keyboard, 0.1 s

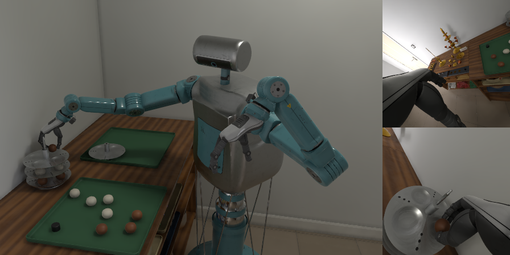R -613 692 1415, 0 100 0, -97 0 -25, 31, tips 15 24 124, 21 70 125, 4 70 125. L 118 439 826, 0 100 0, 87 0 49, 96, tips 15 12 123, 21 -106 124, 4 -106 125. Base. Camera 841, 1 38 92, 100 -2 0

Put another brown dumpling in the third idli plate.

R> f3 x14
